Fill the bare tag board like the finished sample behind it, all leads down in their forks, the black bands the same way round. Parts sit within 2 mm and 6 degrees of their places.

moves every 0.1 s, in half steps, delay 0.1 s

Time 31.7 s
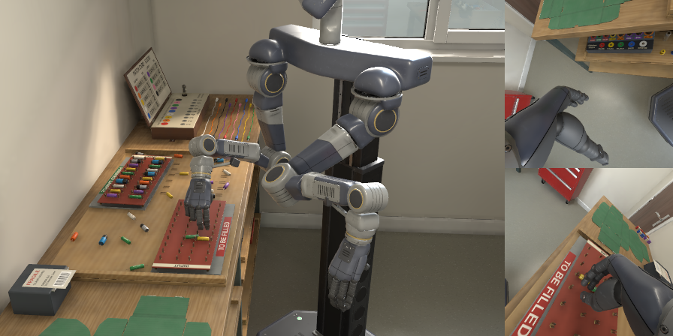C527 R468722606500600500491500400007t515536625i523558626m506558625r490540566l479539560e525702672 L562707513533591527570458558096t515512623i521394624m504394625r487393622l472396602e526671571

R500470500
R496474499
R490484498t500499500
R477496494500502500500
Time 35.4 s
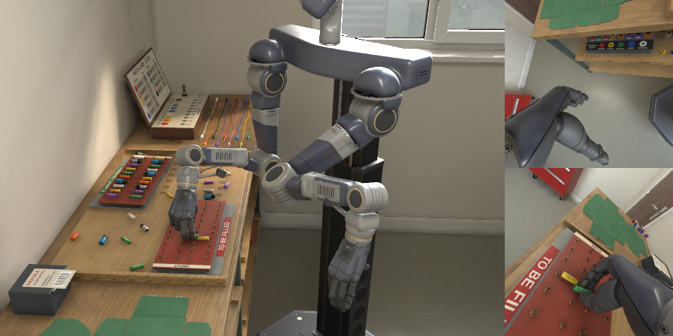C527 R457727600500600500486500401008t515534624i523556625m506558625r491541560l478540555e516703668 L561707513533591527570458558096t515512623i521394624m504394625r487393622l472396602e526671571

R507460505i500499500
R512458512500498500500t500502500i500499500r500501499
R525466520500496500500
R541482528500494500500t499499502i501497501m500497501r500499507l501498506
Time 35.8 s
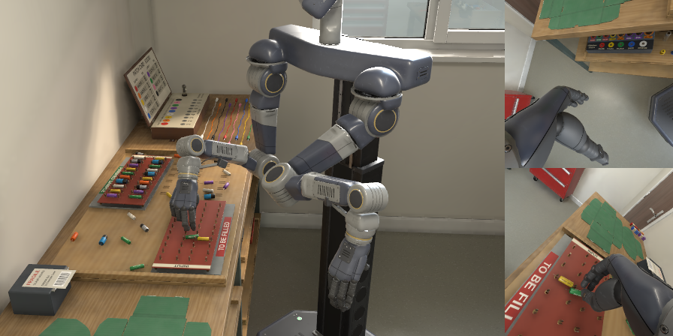C527 R459719601500600500487500401000t516541623i523554625m506556624r490542559l478541554e514703667 L562707512533591527570458558096t515512623i521394624m504394625r487393622l472396602e526671571

R543502528t499500502
R534520521500496500500t499501501i500496500m500496500
R518526511t500501500i499498500m500499500
R507518505t501506498i499496499m500497499r500500499l500500499
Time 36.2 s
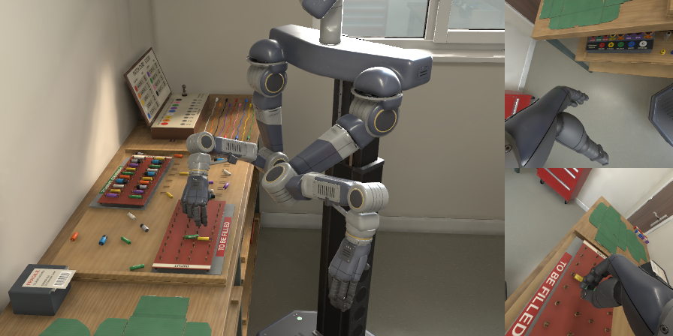C527 R467721606500600500491500400000t515541625i524551626m506553625r490540566l479539560e522703671 L562707513533591527570458558096t515512623i521394624m504394625r487393622l472396602e526671571

Rt501506498r500500497l500500497
hold
Rt500503499r500500497l501500497
R502494502r500500497l501501498
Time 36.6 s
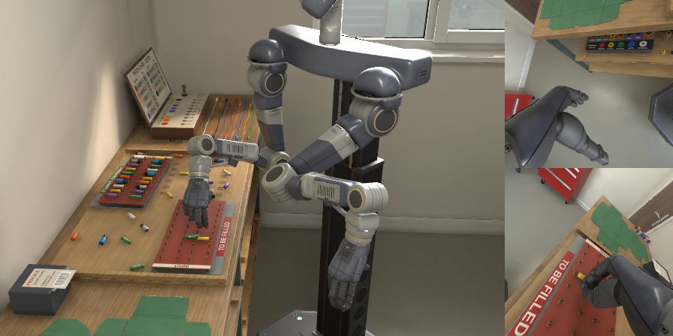C527 R467722606500600500491500400000t515542624i524550626m506552625r490540563l479539557e524703672 L561707512533591527570458558096t515512623i521394624m504394625r487393622l472396602e526671571

R502490502
R502480502r500501498l500501499
R500468502
R498468498
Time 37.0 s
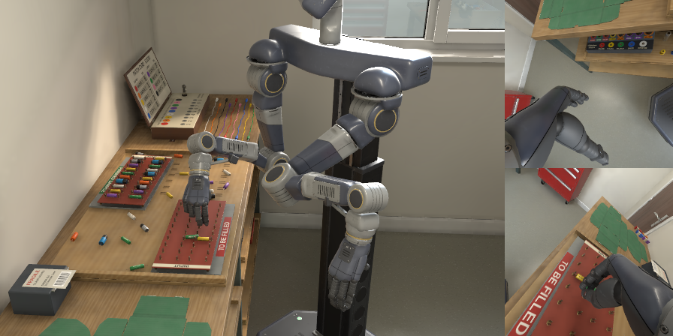C527 R467719606500600500491500400000t515542624i524550626m506552625r490541561l479540555e523703671 L562707513533591527570458558096t515512623i521394624m504394625r487393622l472396602e526671571

R493478497
R487488494
R478496489
R478498489
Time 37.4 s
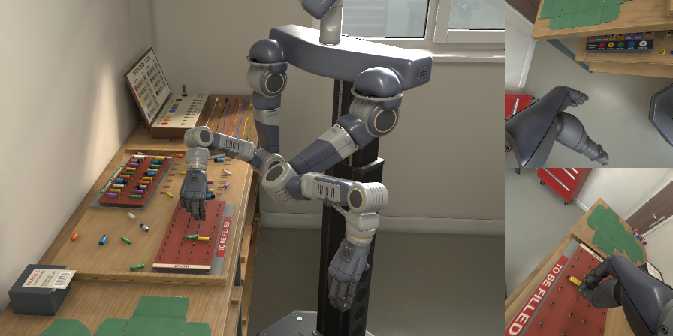C527 R465715605500600500491500400000t515542624i524550626m506552625r490541561l479540555e519703669 L562707513533591527570458558096t515512623i521394624m504394625r487393622l472396602e526671571

R487500494
R494500499
hold
hold
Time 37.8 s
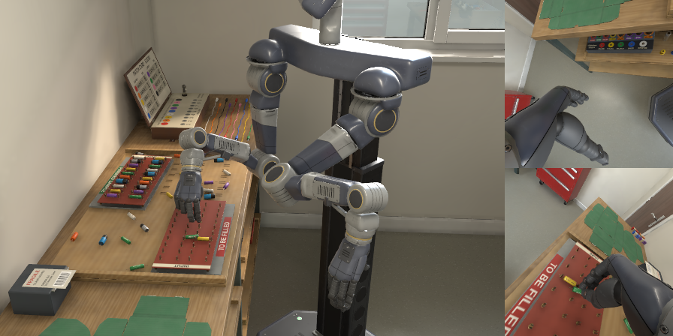C527 R462715604500600500491500400000t515542624i524550626m506552625r490541561l479540555e515703667 L561707513533591527570458558096t515512623i521394624m504394625r487393622l472396602e526671571

hold
Rt500501500i500503501m500498499
Rt500487503i501517504m499491489r500500501
Rt500473504i499534504m499486472r500500502l500499501
Rt498460501i493546498m500491458r500499503l500499502
Rt501465499i493534497m501500462r500498503l501498503
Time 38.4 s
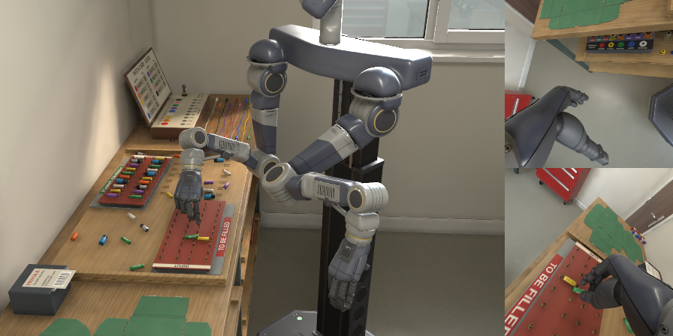C527 R462715604500600500491500400008t515531627i525566629m505542613r490541561l479540555e515703667 L562707513533591527570458558096t515512623i521394624m504394625r487393622l472396602e526671571

Rt501473496i495525495m501504479r500499503
Rt501482496i496511497l500500502
Rm500502497
Rr500501501
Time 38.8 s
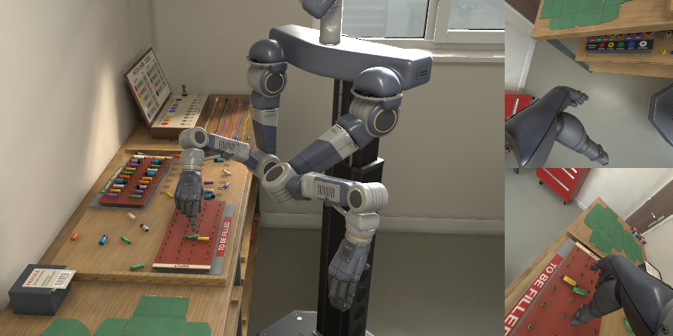C527 R462715604500600500491500400064t515493625i517604625m506542577r490540565l479538558e515703667 L562707513533591527570458558096t515512623i521394624m504394625r487393622l472396602e526671571

Rt500502500i499499500
R498502498500498500500t500511501i499491501r500500501
R493508497500492500500t500513501i500484501
R483518493500484500500t500514500i500485501
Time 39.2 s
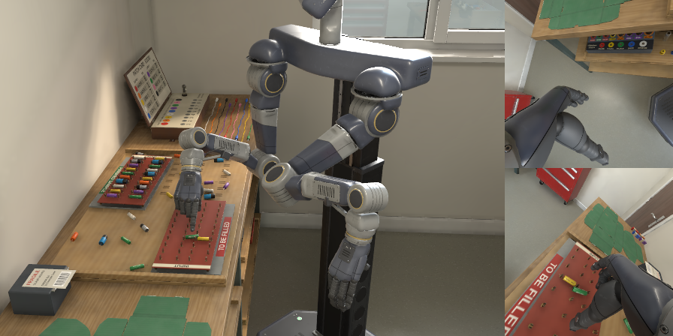C527 R462715604500600500491500400069t515490624i515604624m506544574r490540566l478539559e515703667 L562707513533591527570458558096t515512623i521394624m504394625r487393622l472396602e526671571

R470528488500478500500t500512500i500487500
R472528490500478500500t500513500i500487500
R481518495500486500500t500515500i500488500
R492508499498492500500t500513500i500488500
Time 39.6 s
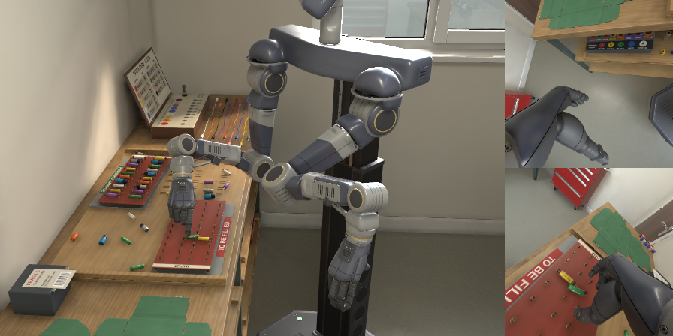C527 R456721601500600500506500400040t515509624i515584625m506544574r490540566l478539559e509702664 L561707513533591527570458558096t515512623i521394624m504394625r487393622l472396602e526671571

Rt500510500i500488500
Rt500508500i500488500
Rt500508500i500493500
R502500500t500508500i500495500
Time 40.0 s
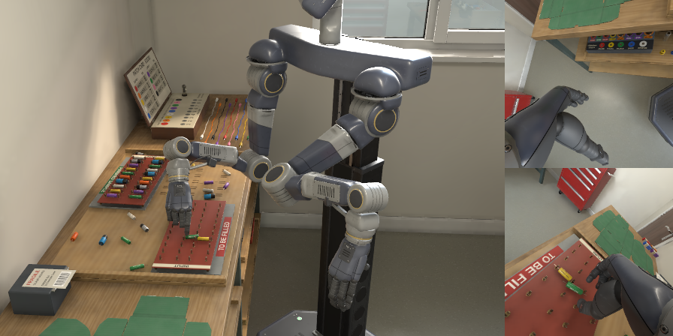C527 R455722601500600499509499400019t515522624i515569625m506544574r490540566l478539559e507702664 L562707513533591527570458558096t515512623i521394624m504394625r487393622l472396602e526671571

Rt500503500i500497500
Rt500499500i500499500
Rt500499500i500499500
R506506501t500503499i500497499
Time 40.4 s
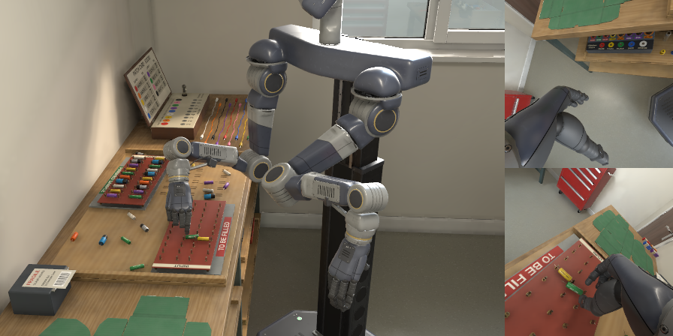C527 R455722601500600499509499400011t515528624i515564625m506544574r490540566l478539559e507702664 L561707513533591527570458558096t515512623i521394624m504394625r487393622l472396602e526671571

R512516498t501508498i501492498m500500498r500500498l501500499
R512522498t501511497i501490497m500500497r500500497l501500497
R506522501t501508498i501493498m500500497r500500497
R502520502t499495501i499505501m500500502r500500501l500500502
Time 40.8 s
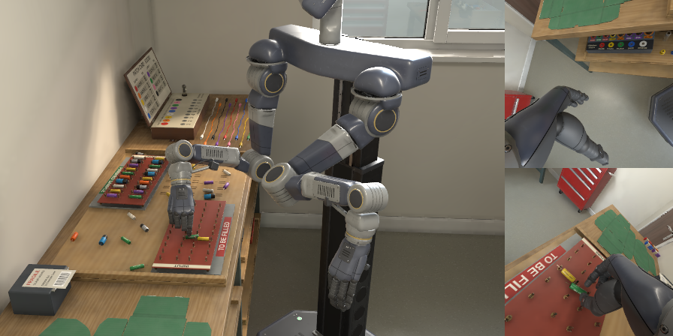C527 R457725600500600500509500400002t516534623i516558624m506544572r490540565l479539558e510702665 L562707513533591527570458558096t515512623i521394624m504394625r487393622l472396602e526671571

R500514502t499493502m500500502l500500502
R502508502i498508502
Rt500498501i499504501m500500501l500500501
hold
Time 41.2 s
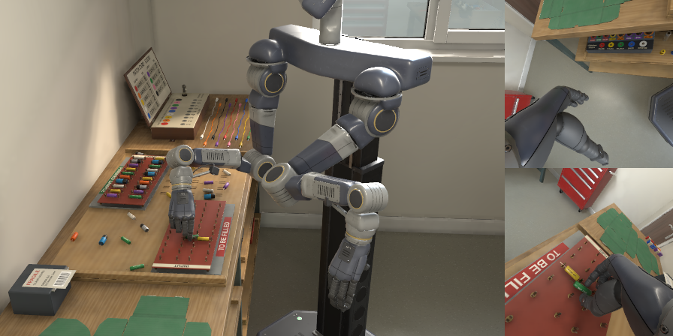C527 R457728600500600500509500400006t515531624i516561624m506544574r490540565l479539559e511703666 L562707513533591527570458558096t515512623i521394624m504394625r487393622l472396602e526671571

hold
R500502500i500502501
R500504500
Rt500499501
R502504502i499502501
hold
R502504502502500500500
Ri499502500
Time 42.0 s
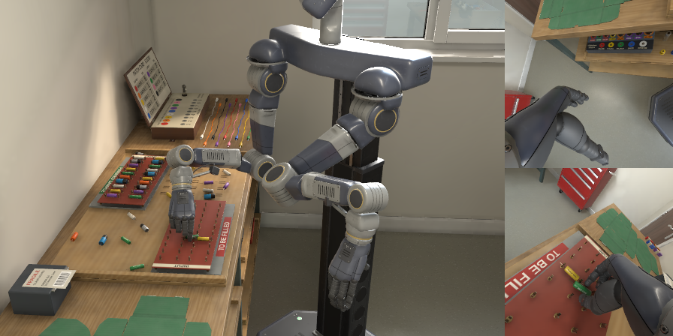C527 R457728600500600499509499400008t515531625i515563626m506544574r490540566l479539560e511703665 L562707513533591527570458558096t515512623i521394624m504394625r487393622l472396602e526671571

Rt500499500
Rt500506500i500496500
Rt500505499i500496499m500500499
R500502502t500508498i501493498m500500497r500500498l500500498
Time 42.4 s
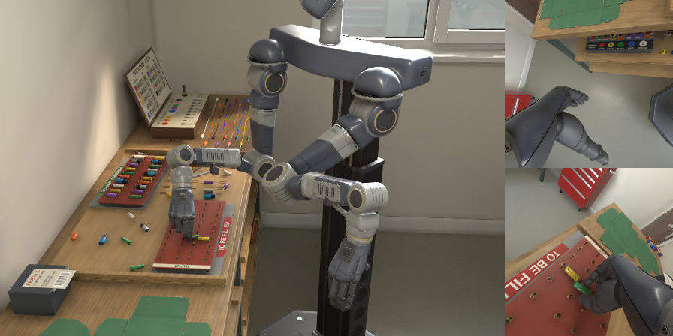C527 R457728600500600500509500400008t515531625i515563626m506544574r490540566l479539560e511703665 L562707513533591527570458558096t515512623i521394624m504394625r487393622l472396602e526671571

Rt500507498i501492498r500500497l501500497
Rm500500497
Rm500500497r500500497l501501497
Rm500500497r500500497
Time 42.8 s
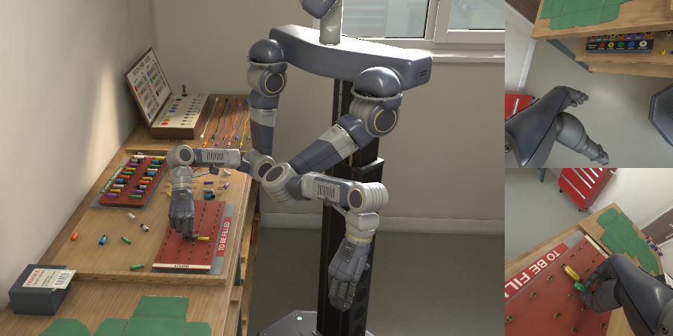C527 R457728600500600500509500400000t515535624i516558625m506544571r490540563l479539557e511703665 L562707513533591527570458558096t515512623i521394624m504394625r487393622l472396602e526671571

Rm500500497l500501498
Rm500500497r500501498l500501498
hold
R501502504
hold
R501500504
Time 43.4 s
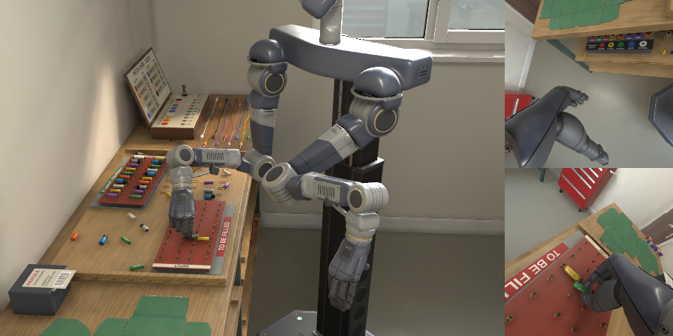C527 R457728600500600500509500400001t515535624i516558625m506544567r490541560l479541554e511703665 L562707513533591527570458558096t515512623i521394624m504394625r487393622l472396602e526671571

R503498504
R503492504
R500480502
R500468500
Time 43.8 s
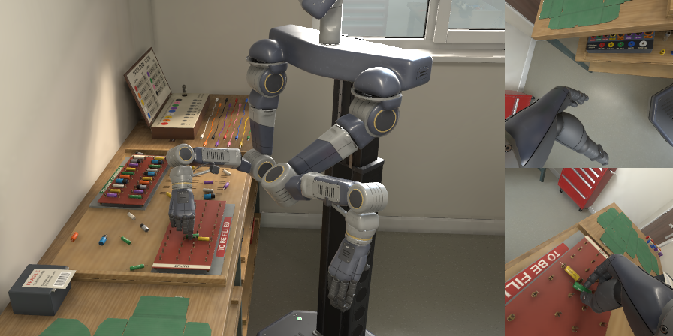C527 R457727601500600500509500400001t515535624i516558625m506544567r490541560l479541554e511703665 L561707513533591527570458558096t515512623i521394624m504394625r487393622l472396602e526671571

R502472500
R504482499
R509492503500504500500t502506499r499501499
R518496509500510500500
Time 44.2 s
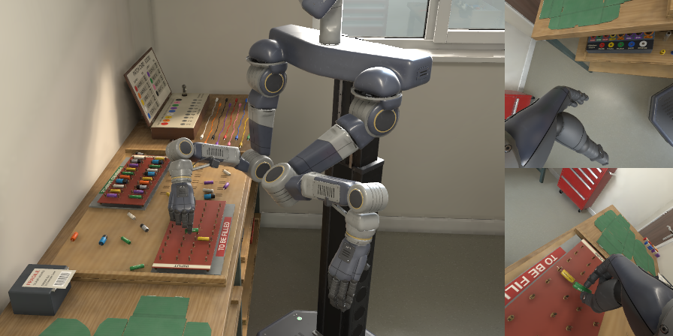C527 R457722600500600500509500400000t515535624i516558625m506544567r490541560l479541554e509702665 L562707513533591527570458558096t515512623i521394624m504394625r487393622l472396602e526671571

R534500521500518500500
R545500529500524500500
R538498524500520500500t499498500i500502501m500500505r500500505l500499504
R525498514500512500500l500499503
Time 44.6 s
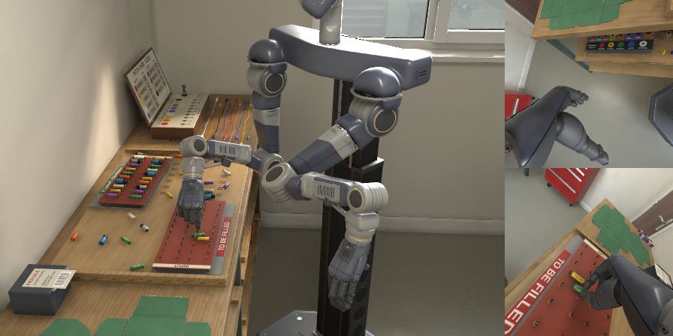C527 R464722605500600500495500400000t516540624i516554624m506544567r490541559l479541554e518703669 L562707513533591527570458558096t515512623i521394624m504394625r487393622l472396602e526671571

R511502506500506500500l500499503
R503504504m500500502r500500502l500500502
R500504502m500500502r500500502
Rl500500502
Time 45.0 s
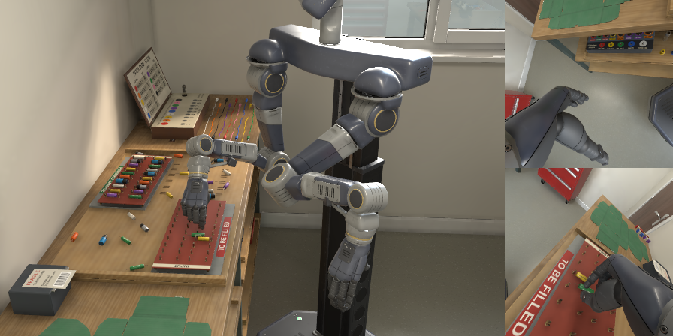C527 R466723606500600500491500400000t515537624i516557625m506544572r490541564l478540558e523703671 L561707512533591527570458558096t515512623i521394624m504394625r487393622l472396602e526671571

Rm500500502r500499501
Rr500499501
Rl501499501
hold
R500498500500502500500t500503500i500496500
R498498498500514500500i500495500
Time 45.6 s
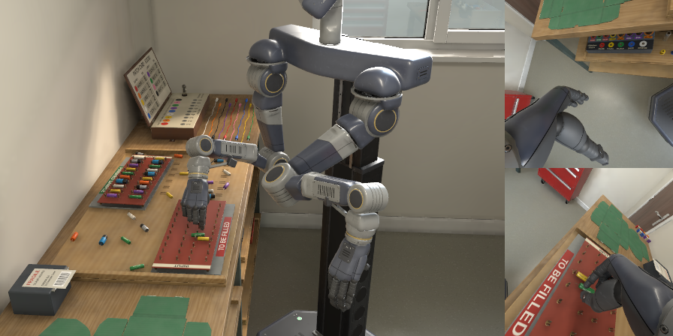C527 R466723606500600500491500400000t515537624i516557625m506544574r490540566l479539560e523703671 L562707513533591527570458558096t515512623i521394624m504394625r487393622l472396602e526671571

R493498497500528502500t500504500
R493500497500534502500t500503501i501496500
R493500497498534500500t500503501
R491500495498534500500t500501499i500497499
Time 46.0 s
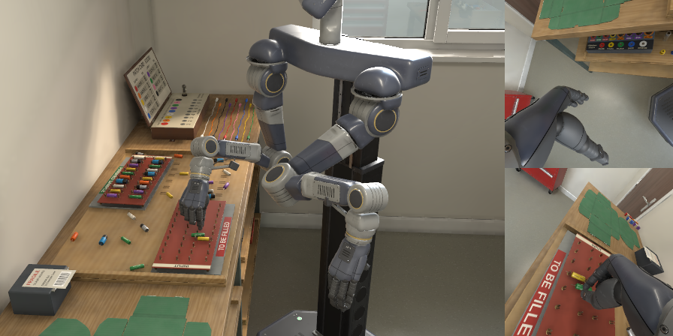C527 R465723605500600500471500404000t515540625i517553626m506544574r490540566l479539560e525702673 L562707513533591527570458558096t515512623i521394624m504394625r487393622l472396602e526671571

R493500495500534500500t500507497i501492497m500500498r500500498l500501498
R493500495500534500500t500505498i501493498m500500497r500500497l501500497
R491500497500534502500m500500497
R493500497500534502500m500500497r500500497l500500498
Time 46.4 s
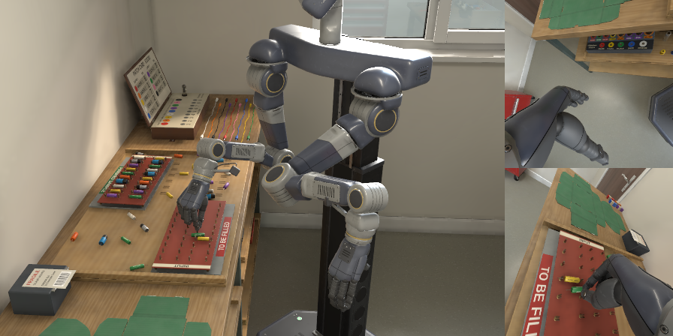C527 R463723604500600500447500415000t515540624i517552626m506544572r490540564l479539558e527702674 L562707513533591527570458558096t515512623i521394624m504394625r487393622l472396602e526671571

R493500497500534500500m500500497l500501498
R491502495500534500500r500501498
R491502495500532500500i501496498
R498506498500520500500r500501499
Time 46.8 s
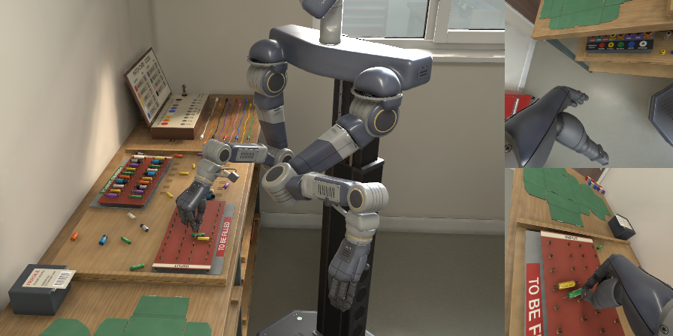C527 R461723603500600500427500432000t515540625i517551625m506544569r490541562l479540555e527702675 L562707513533591527570458558096t515512623i521394624m504394625r487393622l472396602e526671571

R500510502t500504498i500498499
R502510502t500503499i499502500m500500502r500500501l500500501
R500506502m500500503r500499503l500499502
R500504502t500505499i500501500m500500504l500499503
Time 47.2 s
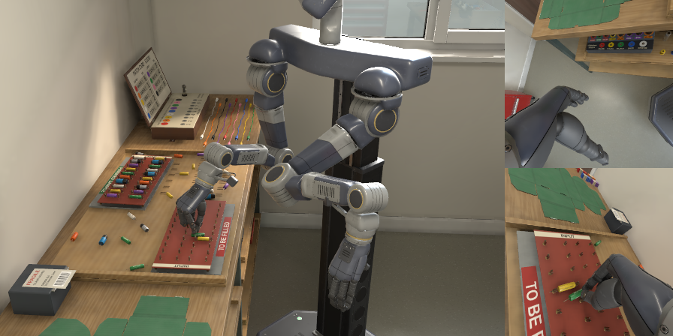C527 R460725602500600500423500436000t515538625i517550625m506544570r490541562l479540556e527702675 L562707513533591527570458558096t515512623i521394624m504394625r487393622l472396602e526671571

hold
Rt500504499i500501500r500500501
R502500502t500503499i500502500m500500501r500500501
Rr500500501l501500501
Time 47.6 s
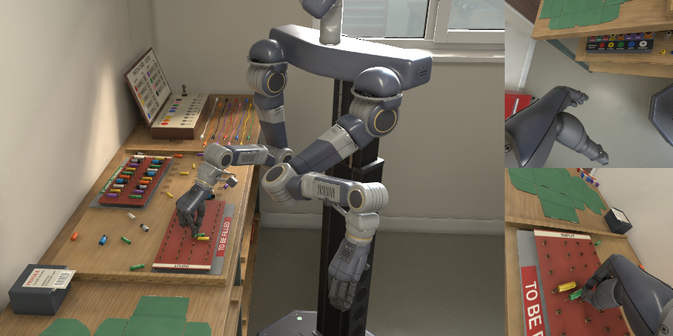C527 R460726602500600500423500436000t514539625i517550625m506544573r490540564l478539558e527702675 L562707513533591527570458558096t515512623i521394624m504394625r487393622l472396602e526671571

Rr500500501
hold
Rt500504499i500501500
R496500503
R490500502
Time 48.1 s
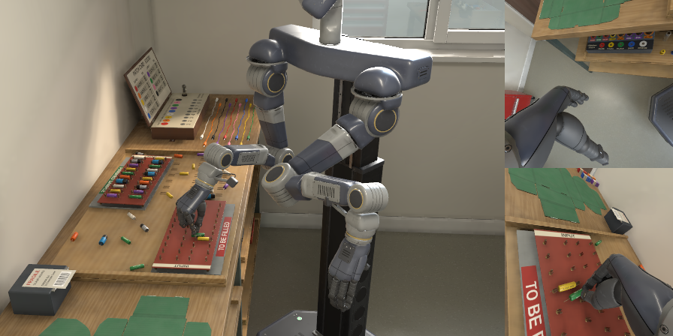C527 R460726602500600500423500436000t514539625i517550625m506544573r490540565l479539559e527702675 L562707513533591527570458558096t515512623i521394624m504394625r487393622l472396602e526671571

R484500500
R478500501i499500500
R472500502
R470500503t501505499i500499500
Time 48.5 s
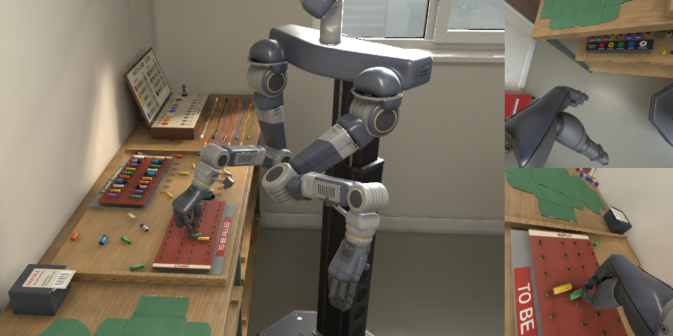C527 R457726602500600500423500436000t514539625i517550625m506544573r490540565l479539559e525702674 L562707513533591527570458558096t515512623i521394624m504394625r487393622l472396602e526671571

R470498505t501508499i501496499m500500499r500500499l500500499
R470498505t501508498m500500498r500501498l500500498
R470500505m500500497r500500497
R474500504t501506498r500501498l500501498
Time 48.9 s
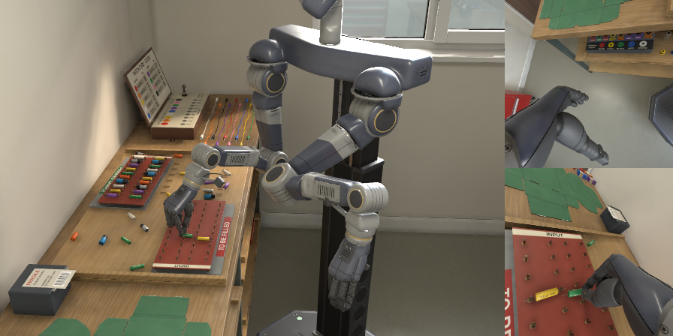C527 R450726603500600500423500436000t515540625i517551626m506544572r490540564l479539558e521703671 L562707513533591527570458558096t515512623i521394624m504394625r487393622l472396602e526671571

R480498503
R488498502m500500499
R494498501r500500499
R498496502
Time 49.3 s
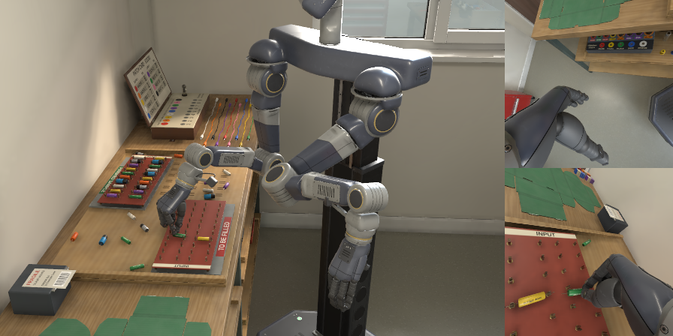C527 R445726603500600500423500436000t515541625i517551626m506544570r490541562l479540556e518703669 L562707513533591527570458558096t515512623i521394624m504394625r487393622l472396602e526671571

R502490502
R502482502500498500500
R502474500500486500500t501506498
R502468502500472500500t501507498l500500499
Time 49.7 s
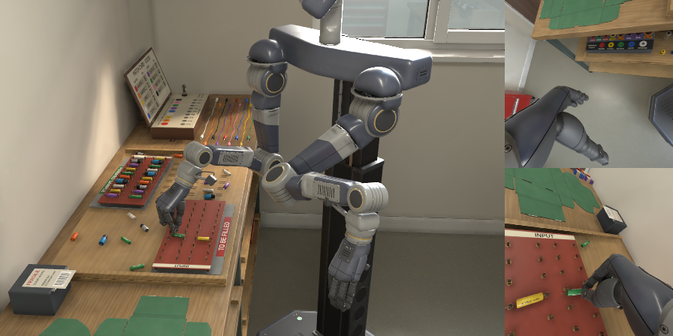C527 R445724603500600500424500435000t515541625i517551626m506544570r490541562l479540556e517703669 L562707513533591527570458558096t515512623i521394624m504394625r487393622l472396602e526671571

R504470501500466500500i501494498m500500499
R506474501500462500500t501508498r500500499
R506476501500462500500m500500499
R508482501500462500500t501506498i500495498
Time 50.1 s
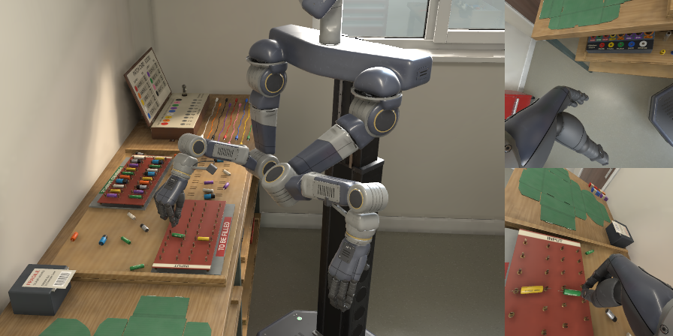C527 R446718603500600500438500421000t515541625i517552626m506544569r490541562l478540556e513703667 L562707513533591527570458558096t515512623i521394624m504394625r487393622l472396602e526671571

R508488501500462500500
R508494501500462498500t501505498
R506496501500464498500
R506498501498466500500
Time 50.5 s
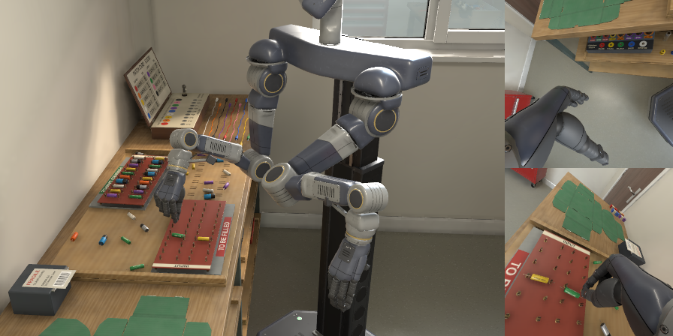C527 R447715603500600500467500406000t515541625i516552626m506544569r490541561l478540555e508702665 L562707513533591527570458558096t515512623i521394624m504394625r487393622l472396602e526671571

R504500501498468500500
R502498502500474500500i501495499
R502498502500484500500
Rt500505498
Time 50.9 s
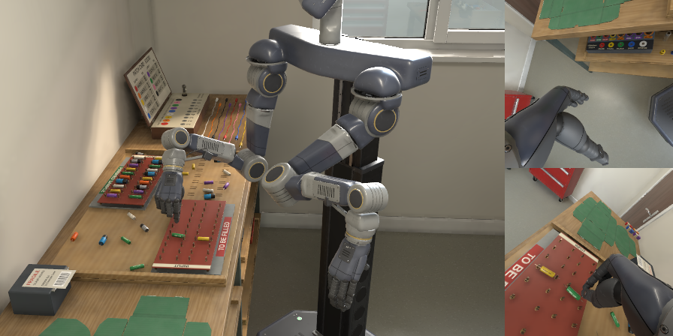C527 R448715603500600500490500400000t515541625i516552626m506544569r490541561l478540555e504701664 L562707513533591527570458558096t515512623i521394624m504394625r487393622l472396602e526671571

Ri501495498
Rt501504498i501496498
Rt501504498
Rt500498500i500504501m500499503
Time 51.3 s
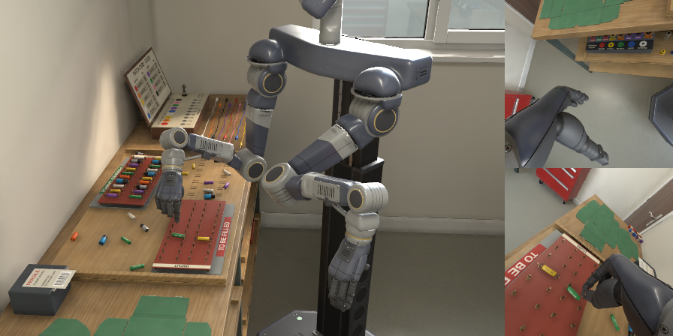C527 R448715603500600500493500400000t514541624i517552626m506544569r490541561l478540555e503701664 L562707513533591527570458558096t515512623i521394624m504394625r487393622l472396602e526671571

Rt500483503i499522504m499501521
Rt498462503i502540502m498519546r500500502l501500501
Rt501457500i504545498m499551551r500500504l501499502
Rt502466497i505530497m501562535r500499505l500499504
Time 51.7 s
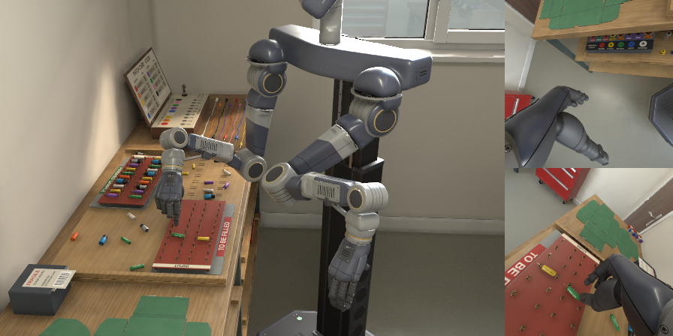C527 R448715603500600500493500400017t514526627i517572629m506544590r490541561l479540555e503701664 L561707513533591527570458558096t515512623i521394624m504394625r487393622l472396602e526671571

Rt502477495i506519495r500499503l500499503
Rt500487497
Rm500506499
Rm500502500
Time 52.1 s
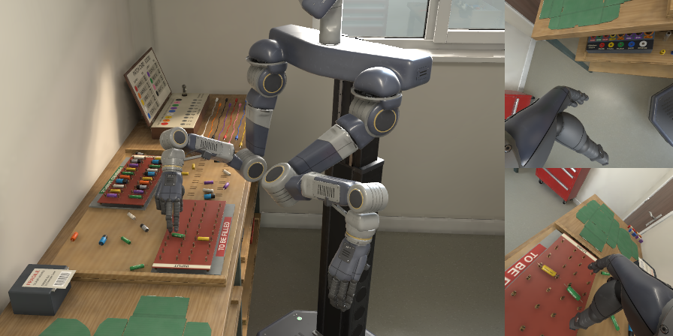C527 R448715603500600500493500400096t515489623i523602625m506604625r491540566l479539559e503701664 L562707513533591527570458558096t515512623i521394624m504394625r487393622l472396602e526671571

Rt500501500i500503499
Rt500505501i500498500m500495500
R502498502500504500500t500513502i500490500m500488500
R501500504500508500500t500517501m500488500
R501504506500514500500t500514501m500488500
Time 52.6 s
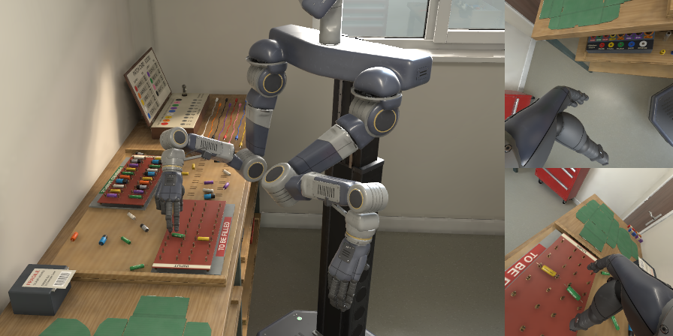C527 R448715603500600500492500400093t515492624i524599627m506601625r491540566l479539559e504701664 L561707513533591527570458558096t515512623i521394624m504394625r487393622l472396602e526671571

R501512508500520500500t500511500i500493499m500488500
R501522508500522500500t500513500i500489500m500488500
R501530508500522500500t500513500i500488500m500488500
R503526506500516500500t500511500i500488500m500488500
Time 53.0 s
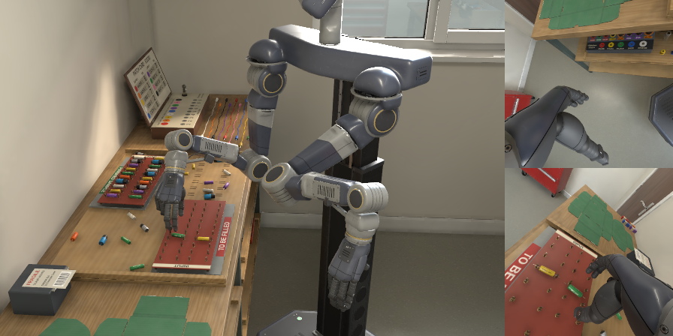C527 R448717604500600500480500402066t515507625i524589625m506588625r491540566l479539559e508702665 L562707513533591527570458558096t515512623i521394624m504394625r487393622l472396602e526671571

R503516506500510500500t500509500i500488500m500488500
Rt500509500i500488500m500488500
R500502502t500509500i500488500m500489500
Rt500503500i500494500m500495500
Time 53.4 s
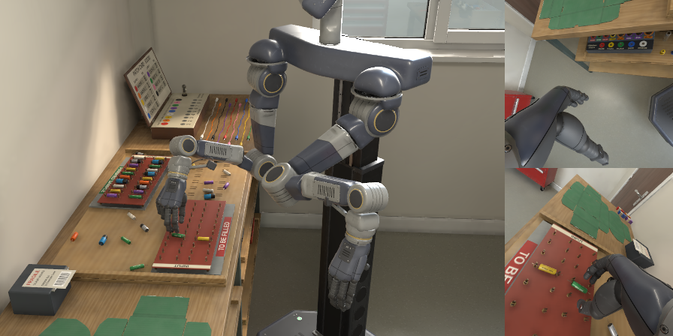C527 R448722605500600500470500405035t515522625i524572626m506571625r491540566l479539559e512703667 L562707513533591527570458558096t515512623i521394624m504394625r487393622l472396602e526671571

Rt500504500i500495500m500496500
R502498500t500503499i500498499m500498499
R503500495t500503500i500499500m500499500
R504502489500498500500t500504499i500498499m500498499
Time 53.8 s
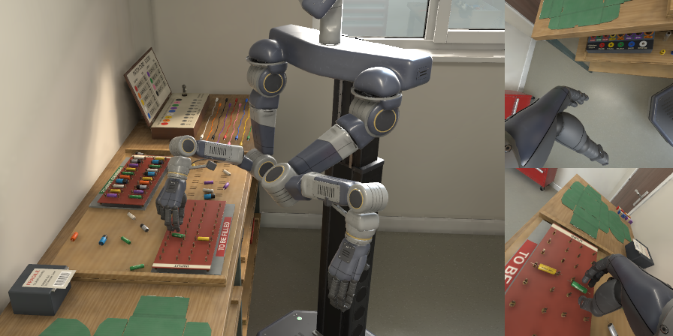C527 R448722605500600500470500405022t515528625i524564625m506564625r491540566l479539559e512703667 L561707513533591527570458558096t515512623i521394624m504394625r487393622l472396602e526671571

R504506487500496500500t500501500i500500501m500500501
R504510489500496502500
R503518493i500501500m500501500
R502526500
